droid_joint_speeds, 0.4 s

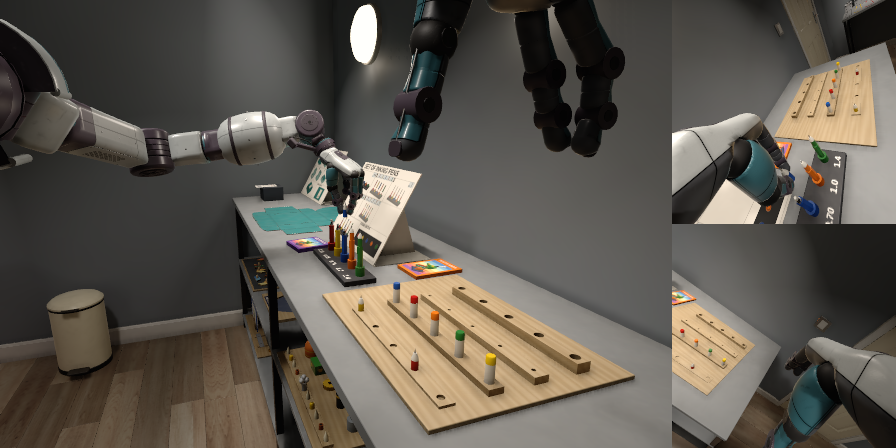R joints 42 108 -4 130 88 -60 43, 546 -408 406, 0 0 -100, 100 0 0, 119, tips 21 -14 152, 30 130 154, 6 130 155. L joints 80 61 -47 86 95 -66 -36, 778 416 181, 2 -3 -100, -64 77 -4, 0, tips 22 -43 153, 25 -69 155, 9 -56 79. Torso joints 463. Base. Camera 323 -657 415, 36 90 -23, 93 -37 -2

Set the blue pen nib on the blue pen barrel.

[0.01, 0.00, 0.00, 0.00, 0.00, 0.00, 0.00, 0.00, 0.000, 0.000, 0.000, 0.000, 0.000, 0.000, 0.000, 0.000, 0.000, -0.07, 0.00, 0.01, -0.07, 0.00, 0.06, -0.08, 1.00, 0.000, 0.000, 0.000, 0.000, 0.000, 0.000, 0.000, 0.000, 0.000, 0.000, 0.000, 0.000, 0.000]
